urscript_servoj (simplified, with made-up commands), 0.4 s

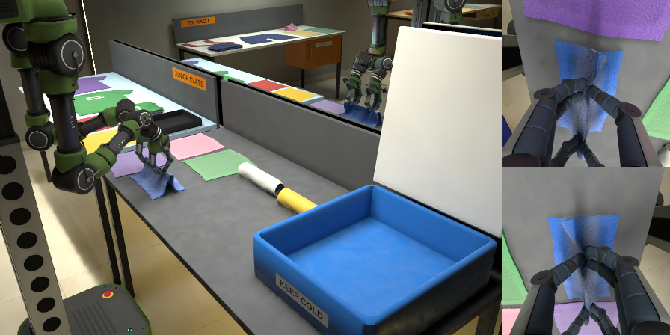R joints -29 -11 120 -17 -75 -152, 406 -74 885, -4 0 -100, -100 -1 4, 0, tips 0 -9 145, 12 6 145, -12 6 146. L joints -31 -10 119 -19 -76 -150, 410 62 885, -4 0 -100, 100 1 -4, 0, tips 0 9 145, 12 -7 146, -12 -9 146. Torso joints 668. Base. Camera -220 -1617 1644, 51 75 -42, 81 -58 -4
right: servoj([-0.5062, -0.1953, 2.1010, -0.3043, -1.3170, -2.6579])
right: rq_move(255)
right: set_thumb([0.000, -0.009, 0.145])
right: set_index([0.012, 0.006, 0.145])
right: set_middle([-0.012, 0.006, 0.146])
left: servoj([-0.5400, -0.1673, 2.0742, -0.3351, -1.3316, -2.6130])
left: rq_move(254)
left: set_thumb([0.000, 0.009, 0.145])
left: set_index([0.012, -0.007, 0.146])
left: set_middle([-0.012, -0.009, 0.146])
set_torso([0.668])
set_base([0.000, 0.000, 0.0000])

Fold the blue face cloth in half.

right: servoj([-0.5250, -0.1925, 2.2230, -0.2822, -1.4891, -2.6823])
right: set_thumb([0.000, 0.015, 0.131])
right: set_index([0.012, -0.012, 0.136])
right: set_middle([-0.012, -0.012, 0.137])
left: servoj([-0.5629, -0.1627, 2.1951, -0.3173, -1.5043, -2.6381])
left: rq_move(255)
left: set_thumb([0.000, -0.016, 0.130])
left: set_index([0.012, 0.012, 0.136])
left: set_middle([-0.012, 0.010, 0.137])
